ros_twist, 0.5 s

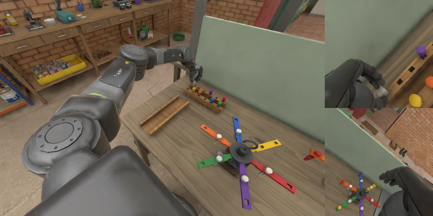R 416 -285 510, 0 0 -100, 100 0 0, 96, tips 15 -12 123, 21 106 124, 4 106 125, -13 107 122, -28 104 102. L 667 394 77, 0 -1 -100, -97 26 0, 20, tips 15 -30 125, 23 -65 126, 7 -65 126, -10 -40 66, -21 -39 59. Base. Head 45 48. Camera 59 56 588, 45 47 -76, 71 -71 -2

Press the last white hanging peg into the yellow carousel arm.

right_twist: {linear: {x: 0.000, y: 0.000, z: 0.000}, angular: {x: 0.00, y: 0.00, z: 0.00}}
right_gripper: {position: 0.096}
right_thumb: {thumb_x: 0.000, thumb_y: 0.000, thumb_z: 0.000}
right_index: {index_x: 0.000, index_y: 0.000, index_z: 0.000}
right_middle: {middle_x: 0.000, middle_y: 0.000, middle_z: 0.000}
right_ring: {ring_x: 0.000, ring_y: 0.000, ring_z: 0.000}
right_little: {little_x: 0.000, little_y: 0.000, little_z: 0.000}
left_twist: {linear: {x: 0.000, y: 0.000, z: -0.001}, angular: {x: 0.00, y: 0.00, z: 0.00}}
left_gripper: {position: 0.000}
left_thumb: {thumb_x: 0.000, thumb_y: -0.007, thumb_z: -0.002}
left_index: {index_x: 0.000, index_y: 0.017, index_z: 0.000}
left_middle: {middle_x: 0.000, middle_y: 0.008, middle_z: 0.000}
left_ring: {ring_x: 0.000, ring_y: 0.000, ring_z: 0.000}
left_little: {little_x: 0.000, little_y: 0.000, little_z: 0.000}
cmd_vel: {linear: {x: 0.000, y: 0.000}, angular: {z: 0.000}}
head: {pan: 0.00, tilt: 0.00}
